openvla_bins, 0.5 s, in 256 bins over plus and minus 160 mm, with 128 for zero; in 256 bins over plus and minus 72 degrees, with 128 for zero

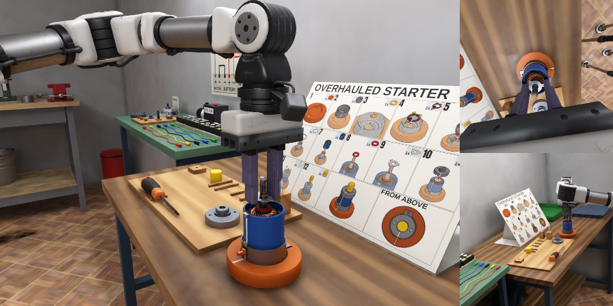R 48 57 468, 2 97 25, -85 15 -50, 29. Camera 298, -2 -97 -25

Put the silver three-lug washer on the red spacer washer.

128 135 130 128 128 128 60
